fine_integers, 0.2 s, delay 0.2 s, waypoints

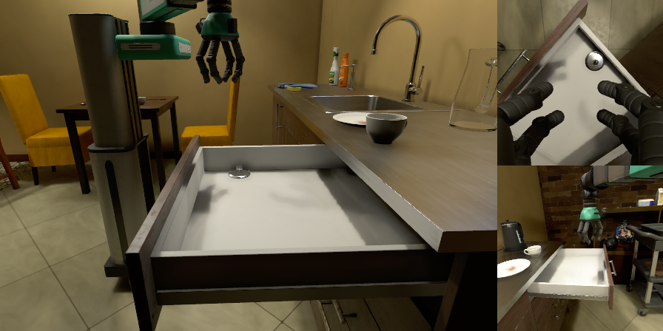R 339 -541 290, 0 0 -100, 69 72 0, 47, tips 18 -36 147, 18 27 147, -18 27 147, -18 -27 147. Camera 382 -1330 332, 3 94 -35, 100 -3 -1
33900,-54070,28954,-11750,-29134,26,4742,1842,-3644,14678,1842,2698,14689,-1842,2698,14689,-1842,-2698,14689

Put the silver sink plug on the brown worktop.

35595,-53526,28963,-15821,-27145,32,1324,1842,-1451,14281,1842,212,13891,-1842,212,13891,-1842,-213,13891
